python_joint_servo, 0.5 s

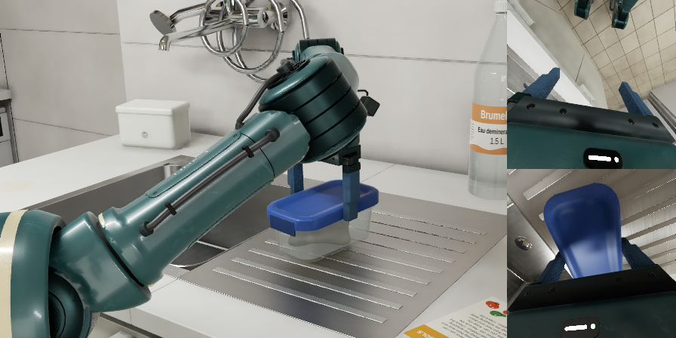R joints -18 122 9 73 -59 88 47, 415 -563 67, 1 -2 -100, -83 -56 0, 97. L joints 116 6 -70 84 -64 113 -92, 352 -32 180, 0 0 -100, 0 100 0, 110. Torso joints 260. Camera -537 -361 415, 95 -10 -29, -12 -99 -4
right.servo_j([-0.307, 2.123, 0.154, 1.280, -1.032, 1.530, 0.813])
right.gripper.move(0.097)
left.servo_j([2.033, 0.098, -1.230, 1.464, -1.116, 1.966, -1.601])
left.gripper.move(0.110)
torso.move(0.260)

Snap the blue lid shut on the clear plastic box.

right.servo_j([-0.333, 2.119, 0.159, 1.266, -1.018, 1.531, 0.804])
right.gripper.move(0.087)
